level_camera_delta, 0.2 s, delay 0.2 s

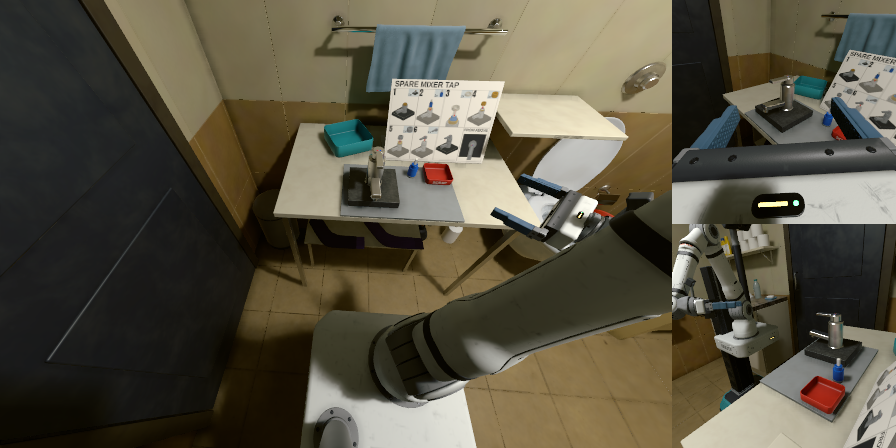R 383 355 339, -69 7 72, 71 -15 69, 110. Base. Camera 622, 0 80 60, 100 0 0

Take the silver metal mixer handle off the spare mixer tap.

R494519510498492476500 B500500500
